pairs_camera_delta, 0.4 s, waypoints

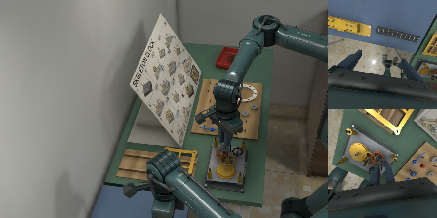R 194 102 1434, 7 73 68, -53 -55 64, 15. L 13 279 1123, 6 73 68, 22 -67 70, 110. Base. Camera 1139, -7 -73 -68

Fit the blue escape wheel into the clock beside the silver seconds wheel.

R: position x=+3 y=-51 z=+24 rotation rx=+0.7 ry=+6.2 rz=+5.4 | L: position x=+0 y=+0 z=+0 | base forward=+0 left=+0 turn_left=+0.0
